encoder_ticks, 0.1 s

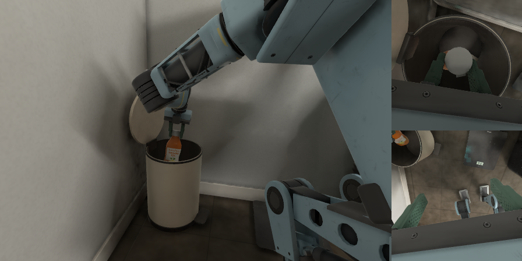R joints 143 -3 -74 85 -83 106 -90, 491 88 755, 0 0 -100, 0 -100 0, 110. L joints 90 40 -53 74 50 -76 8, 665 362 395, 19 6 -98, -28 -95 -11, 39. Torso joints 96. Camera -207 456 729, 92 -19 -34, -19 -98 5
3680,2016,1205,3018,1104,3252,1025,110,3076,2508,1446,2890,2614,1178,2143,39,96

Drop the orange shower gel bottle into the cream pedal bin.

3680,2017,1205,3018,1104,3252,1025,110,3038,2478,1438,2807,2585,1282,2090,34,96
